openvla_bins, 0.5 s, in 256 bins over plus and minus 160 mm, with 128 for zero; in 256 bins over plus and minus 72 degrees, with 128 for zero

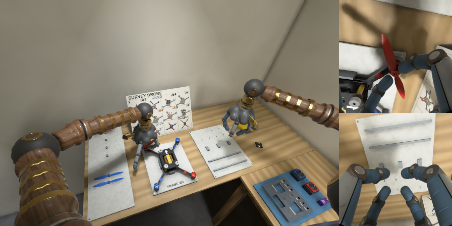R 356 97 904, -6 73 68, -83 -41 37, 38, tips 0 -29 179, 29 0 179, 0 29 179, -29 1 179. L -141 198 955, -8 73 68, -96 -24 15, 22, tips 0 21 163, 145 0 159, 0 -21 162, -143 0 160. Base. Camera 852, 6 -73 -68

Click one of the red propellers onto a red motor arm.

128 128 128 128 128 128 50 128 128 128 128 128 128 128 128 128 128 128 128 129 126 127 128 129 127 28 128 128 128 128 128 127 128 128 128 127 128 127 128 128 128
